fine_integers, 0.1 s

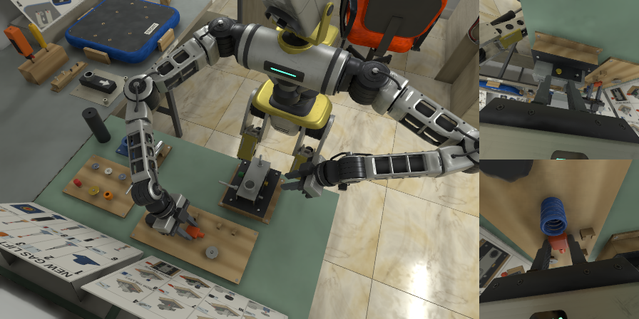R 529 -88 785, -6 47 -88, -99 -13 0, 33. L 295 120 885, 5 -68 -74, 100 8 0, 30. Base. Camera 766 188 1665, -51 -25 -83, -45 89 1
52907,-8800,78543,-20870,18245,5216,3284,29480,11953,88527,17063,18471,-6677,3037,0,0,0

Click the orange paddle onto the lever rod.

52867,-8830,79493,-20868,18253,5214,2285,29501,11961,88512,17039,18483,-6690,3037,-22,0,-2
